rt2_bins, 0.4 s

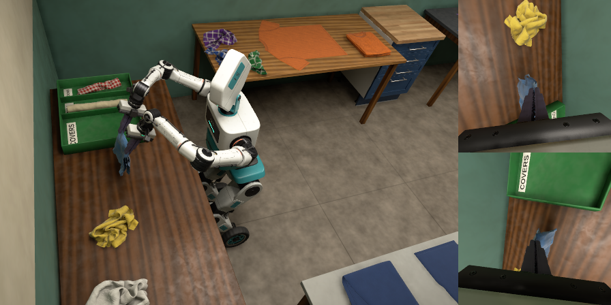R 599 -89 251, 46 9 -89, -89 -3 -46, 2. L 592 58 255, 47 -9 -88, 88 3 47, 3. Base. Camera 686 1254 1606, -31 -59 -74, -93 34 12

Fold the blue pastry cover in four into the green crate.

0 146 128 133 129 114 157 255 129 126 133 128 115 159 246 128 128 128
